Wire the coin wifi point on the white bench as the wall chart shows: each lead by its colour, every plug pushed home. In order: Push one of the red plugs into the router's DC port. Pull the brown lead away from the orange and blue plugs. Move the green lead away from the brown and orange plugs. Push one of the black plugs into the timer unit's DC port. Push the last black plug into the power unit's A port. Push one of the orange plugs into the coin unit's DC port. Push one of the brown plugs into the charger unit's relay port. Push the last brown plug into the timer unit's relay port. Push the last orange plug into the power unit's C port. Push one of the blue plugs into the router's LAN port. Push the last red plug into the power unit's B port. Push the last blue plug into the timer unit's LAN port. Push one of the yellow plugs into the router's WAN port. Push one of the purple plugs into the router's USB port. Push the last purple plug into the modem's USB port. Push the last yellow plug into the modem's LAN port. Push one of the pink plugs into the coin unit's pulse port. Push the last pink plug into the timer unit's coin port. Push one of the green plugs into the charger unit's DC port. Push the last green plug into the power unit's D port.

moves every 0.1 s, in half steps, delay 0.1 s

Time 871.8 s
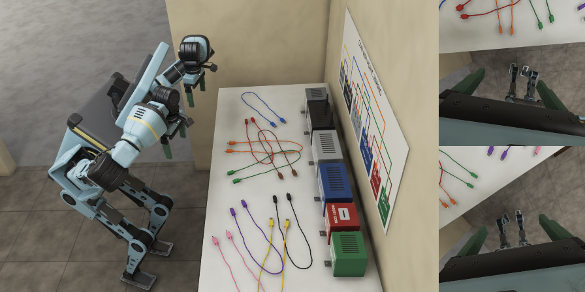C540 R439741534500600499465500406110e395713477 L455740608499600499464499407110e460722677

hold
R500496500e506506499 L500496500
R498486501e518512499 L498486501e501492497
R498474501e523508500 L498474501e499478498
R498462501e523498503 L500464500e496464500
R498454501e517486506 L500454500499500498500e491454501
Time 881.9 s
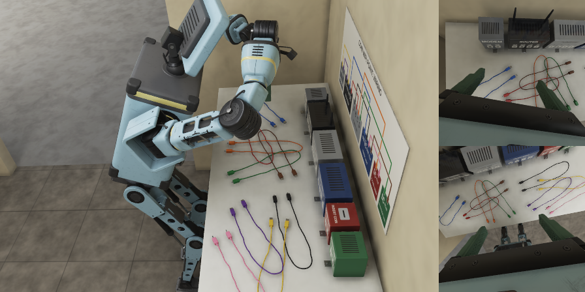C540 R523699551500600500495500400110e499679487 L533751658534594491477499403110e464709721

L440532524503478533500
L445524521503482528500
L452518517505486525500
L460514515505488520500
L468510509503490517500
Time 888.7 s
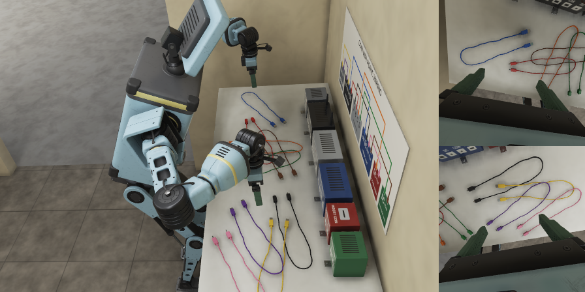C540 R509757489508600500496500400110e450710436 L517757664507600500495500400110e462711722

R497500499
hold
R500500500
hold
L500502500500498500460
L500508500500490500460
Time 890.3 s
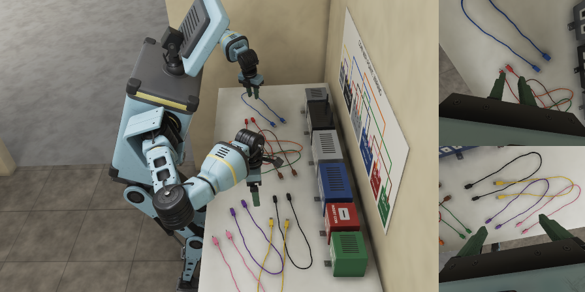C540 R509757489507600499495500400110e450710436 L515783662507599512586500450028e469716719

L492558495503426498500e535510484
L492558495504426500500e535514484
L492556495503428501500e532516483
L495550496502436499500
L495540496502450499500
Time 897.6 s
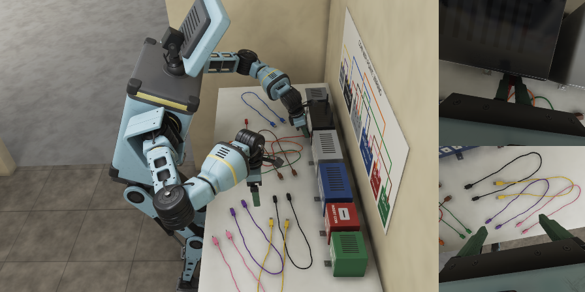C540 R509757489507600500495500400110e450711436 L572805613534594498494500400014e509741677

L500500500500500500514
hold
hold
hold
L498498501500500500492
L493490500
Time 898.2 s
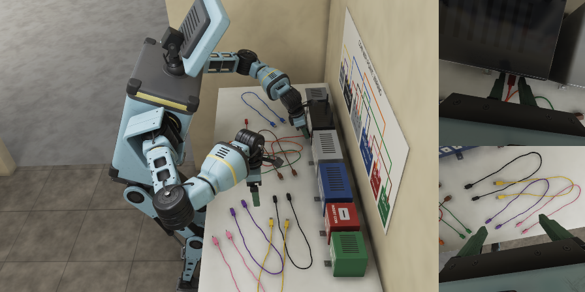C540 R509758489507600500495500400110e450711436 L572805613534594498494500400028e509741677

L487476501500502500500
L473460502501506502500
L457452507501516502500
L435462513501536506500
L421478519502554511500e469474561
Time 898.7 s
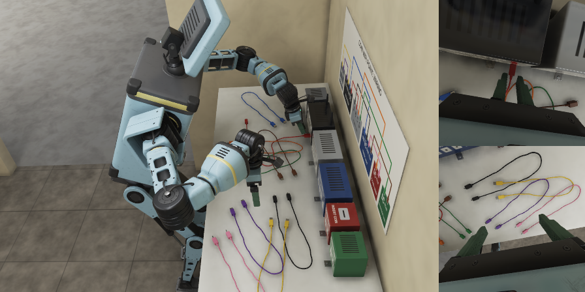C540 R509758489507600500495500400110e450711436 L564796614533594495485500401020e506736685

L412492524505566513500
L409502526508572514500
L404506527510574513500
L407508527509574511500
L410514528511574510500
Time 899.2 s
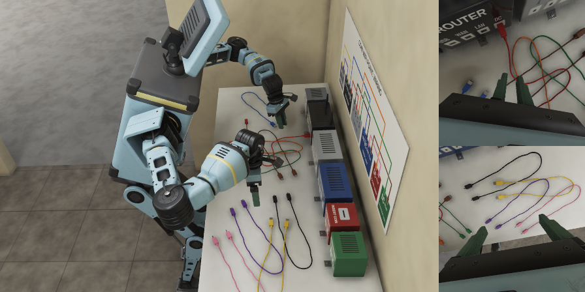C540 R509758489507600500495500400110e450711436 L538795622514598485425500434020e496732699

L412522529512574509500e474490527
L425526526513566506500
L441528521512556505500
L458526516509542504500
L474518511505526501500
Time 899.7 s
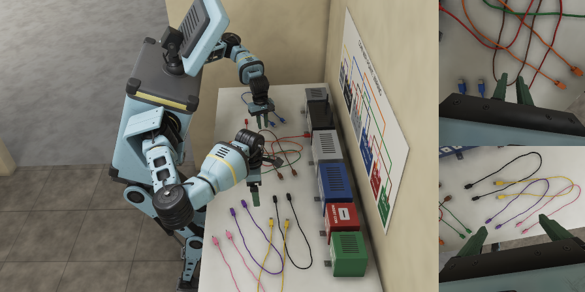C540 R509758489507600500495500400110e450710436 L520801628501600490401500485020e491732704

L485510506503514501500
L492504502
L497502499500502500500
hold
L500500500
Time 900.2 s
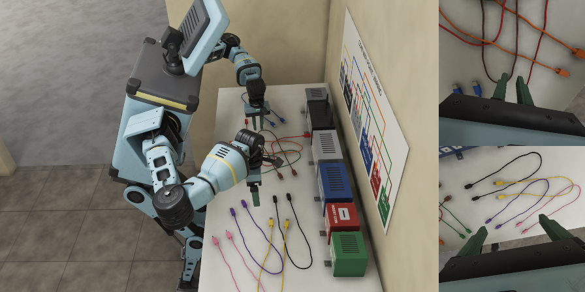C540 R509758489507600500495500400110e450710436 L518803629501600491400500492020e490732704

hold
L500502500
L498512501
L498524501
L497536499
L497544499
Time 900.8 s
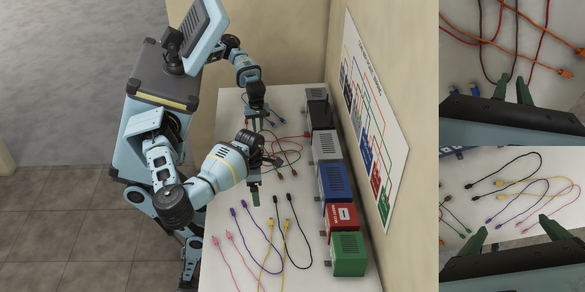C540 R509758489507600500495500400110e450710436 L517809629500600491400500492020e490734704

L500538500
L500526500
L500514500
L500508500
hold
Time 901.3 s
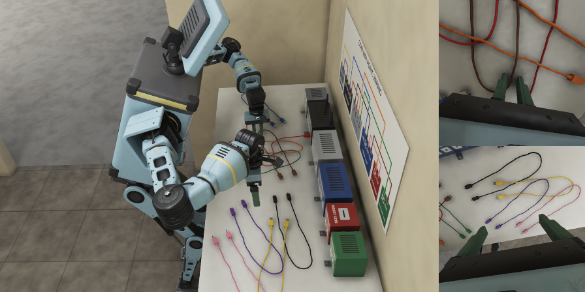C540 R509757489507600500495500400110e450710436 L517814629501600491400500491020e490737703

hold
L500500500500500500497
hold
L500500500500500500497
hold
L500500500500500500497
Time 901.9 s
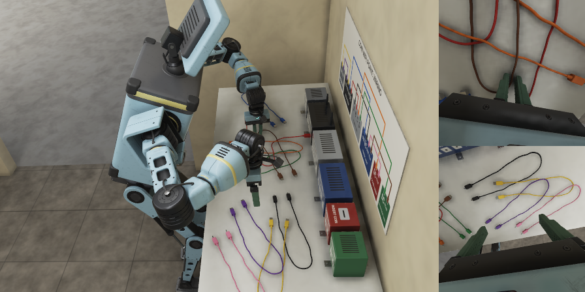C540 R509758489507600500495500400110e450710436 L517814629501600491400500491014e490737703

hold
L500500500500500500497
hold
L500500500500500500497
hold
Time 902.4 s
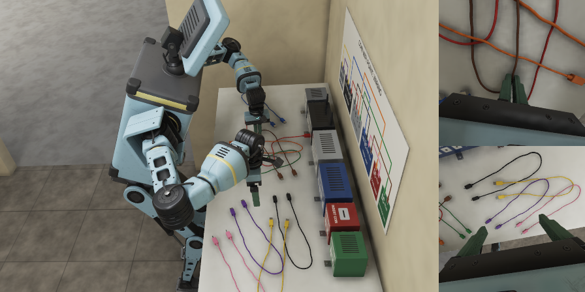C540 R509758489507600500495500400110e450710436 L517814629501600492400500491003e490737703

hold
hold
hold
L500500500500500500509
hold
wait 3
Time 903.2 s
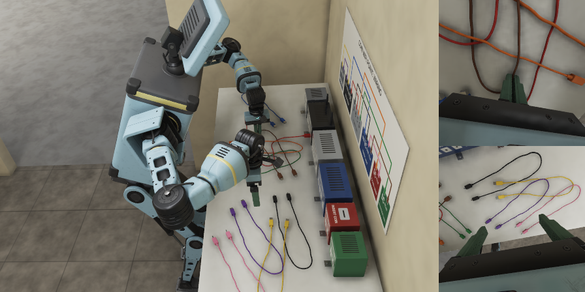C540 R509758489507600500495500400110e450710436 L517814629501600491400500491004e490737703

L498490508
L496476516
L495464526e484472524
L494456534
L499450545
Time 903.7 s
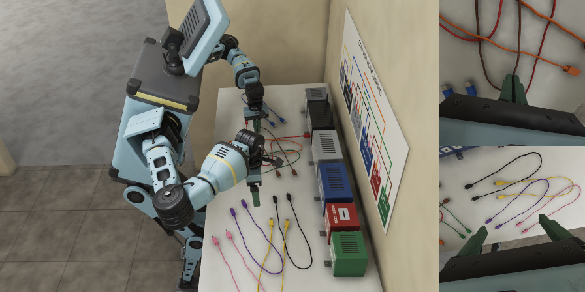C540 R509758489507600500495500400110e450711436 L516805635501600491400500492004e486732708

L508448556
L516452565
L520456572
L518462578
L515466580
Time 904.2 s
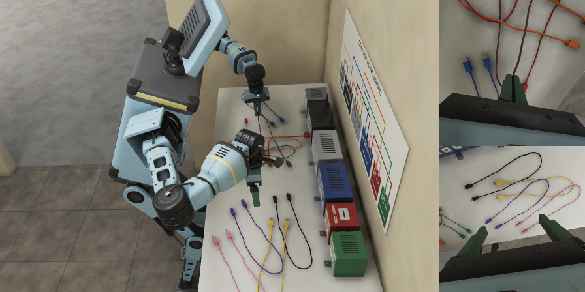C540 R509758489507600500495500400110e450711436 L520794652500600491400500492004e473725717

L509476585
L504484589
L499490589
L495496589502500499500
L488504589
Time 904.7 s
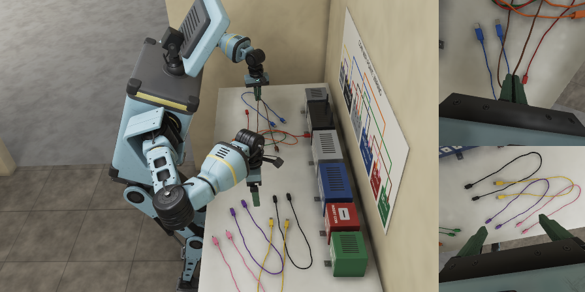C540 R509758489507600500495500400110e450711436 L520790677501600491400500492004e457721723

L479508587503500501500
L473512579
L464516573
L457520565
L452522561
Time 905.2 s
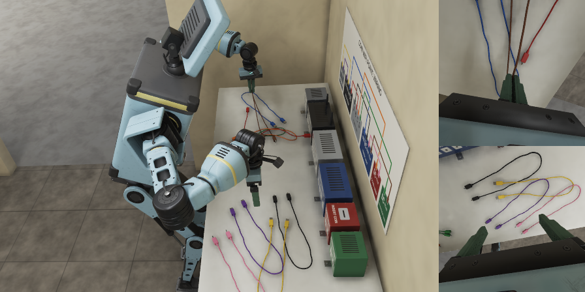C540 R509758489507600500495500400110e450711436 L512794696500600492400500492004e442717726

L449526556e444490503
L447526555e446494499
L447526555
L447526555
L451530555
